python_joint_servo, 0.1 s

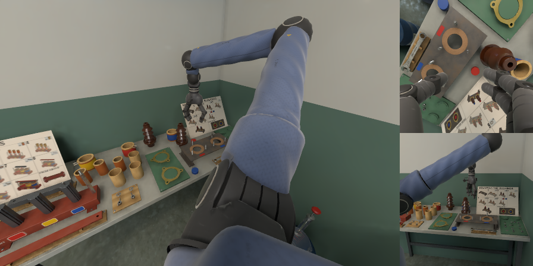R joints 20 121 -30 104 -76 26 96, 426 -831 242, 0 0 -100, 100 -5 0, 66, tips 0 -47 176, 15 41 178, -15 41 178. Torso joints 611. Base. Head -68 32. Camera 86 -92 639, 32 -78 -53, -93 -38 0
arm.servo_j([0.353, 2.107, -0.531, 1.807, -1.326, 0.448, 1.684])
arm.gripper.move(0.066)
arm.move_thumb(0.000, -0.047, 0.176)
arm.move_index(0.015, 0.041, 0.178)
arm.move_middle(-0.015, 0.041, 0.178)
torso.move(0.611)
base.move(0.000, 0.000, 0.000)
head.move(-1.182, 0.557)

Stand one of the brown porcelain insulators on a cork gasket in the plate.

arm.servo_j([0.241, 2.061, -0.394, 1.758, -1.354, 0.439, 1.706])
arm.gripper.move(0.061)
arm.move_thumb(0.000, -0.041, 0.176)
arm.move_index(0.015, 0.039, 0.178)
arm.move_middle(-0.015, 0.039, 0.178)
head.move(-1.180, 0.558)
